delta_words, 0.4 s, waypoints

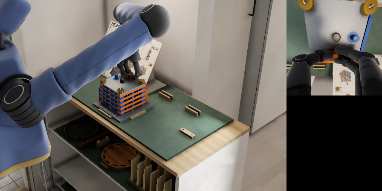R -61 1085 1945, -2 100 2, -66 -3 75, 1, tips 0 -14 158, 15 10 160, -15 9 160. Camera 1247, 0 52 85, 100 0 0

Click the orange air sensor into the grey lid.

R down 2 near 1 close 1t500510494i500491495m500493495
